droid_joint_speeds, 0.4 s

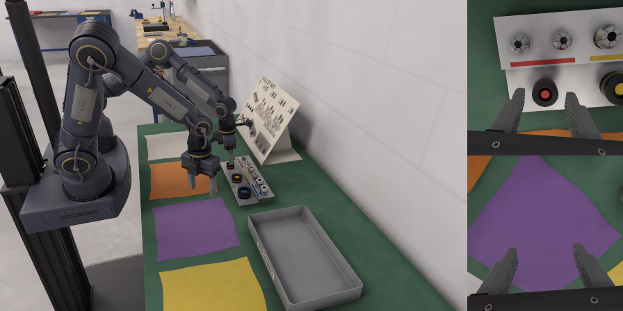R joints 0 21 -10 114 -23 44 -38, 401 -285 995, 1 0 -100, 70 -71 0, 64. L joints -15 65 11 70 -37 54 33, 573 -6 915, 8 -2 -100, -18 -98 0, 46. Torso joints 593. Base. Camera 262 -1088 1596, 25 82 -51, 96 -29 0

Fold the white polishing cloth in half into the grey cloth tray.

[-0.07, 0.02, 0.03, 0.04, -0.02, -0.02, 0.06, 0.60, -0.01, -0.12, -0.01, 0.14, -0.01, -0.02, 0.03, 0.61, 0.000, 0.000, 0.000, 0.000]
